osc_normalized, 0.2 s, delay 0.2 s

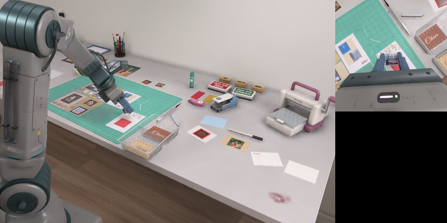R 511 -6 51, 42 -33 -85, -62 -78 0, 34. Camera -273 -547 602, 77 37 -52, 44 -90 1

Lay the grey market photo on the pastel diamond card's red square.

[-0.101, 0.038, -0.018, 0.002, 0.010, 0.012, 0.39]
